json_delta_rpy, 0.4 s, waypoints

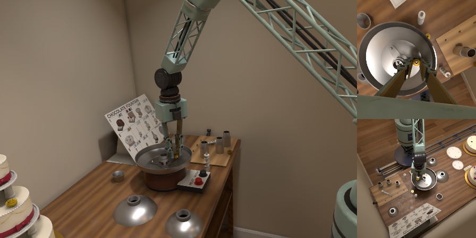R 739 -296 123, 0 0 -100, -64 -77 0, 25. Camera 286 709 665, 37 -87 -33, -93 -36 -7

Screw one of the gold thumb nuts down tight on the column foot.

{"arm": {"position": {"x": 0.6, "y": -0.3, "z": -0.2}, "rotation": {"roll": 0.0, "pitch": 0.0, "yaw": -34.2}, "grip": 0.08}}
